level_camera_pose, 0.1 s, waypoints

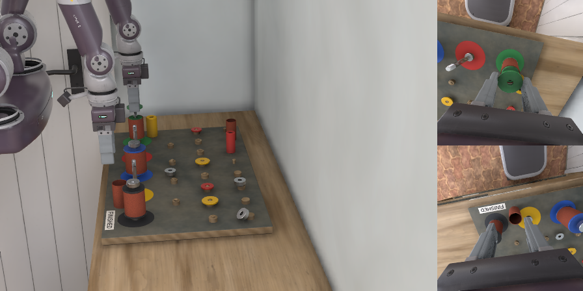R -267 637 1459, 0 100 0, -10 0 100, 52. L -254 663 1862, 0 100 1, -10 0 99, 45. Base. Camera 798, -1 39 92, 100 2 0
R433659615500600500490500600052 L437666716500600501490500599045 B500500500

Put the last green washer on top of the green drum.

R433659615500600501490499600052 L437668716500600501490499599040
